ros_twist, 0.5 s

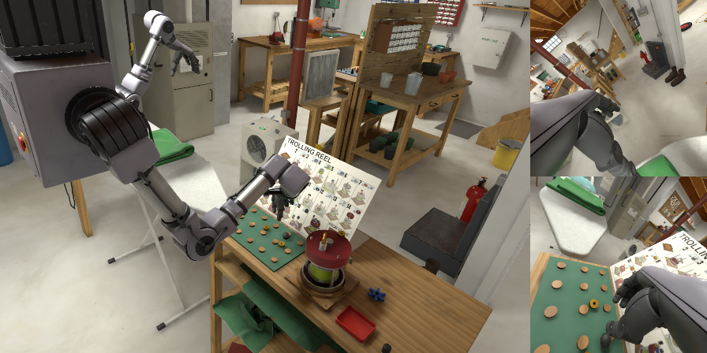R 531 -233 99, 0 0 -100, 57 82 0, 30, tips 15 24 124, 22 69 125, 5 69 125, -11 40 66, -27 38 59. L 593 425 416, 0 0 -100, -100 0 0, 96, tips 15 12 123, 26 -105 124, 5 -106 125, -16 -106 122, -40 -102 103. Base. Camera -188 -869 805, 61 61 -51, 73 -68 7

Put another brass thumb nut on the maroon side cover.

right_twist: {linear: {x: -0.007, y: 0.076, z: -0.041}, angular: {x: 0.01, y: 0.00, z: 0.67}}
right_gripper: {position: 0.030}
right_thumb: {thumb_x: 0.000, thumb_y: 0.000, thumb_z: 0.000}
right_index: {index_x: 0.000, index_y: 0.000, index_z: 0.000}
right_middle: {middle_x: 0.000, middle_y: 0.000, middle_z: 0.000}
right_ring: {ring_x: 0.000, ring_y: 0.000, ring_z: 0.000}
right_little: {little_x: 0.000, little_y: 0.000, little_z: 0.000}
left_twist: {linear: {x: 0.000, y: 0.000, z: 0.000}, angular: {x: 0.00, y: 0.00, z: 0.00}}
left_gripper: {position: 0.096}
left_thumb: {thumb_x: 0.000, thumb_y: 0.000, thumb_z: 0.000}
left_index: {index_x: 0.000, index_y: 0.000, index_z: 0.000}
left_middle: {middle_x: 0.000, middle_y: 0.000, middle_z: 0.000}
left_ring: {ring_x: 0.000, ring_y: 0.000, ring_z: 0.000}
left_little: {little_x: 0.000, little_y: 0.000, little_z: 0.000}
cmd_vel: {linear: {x: 0.000, y: 0.000}, angular: {z: 0.000}}
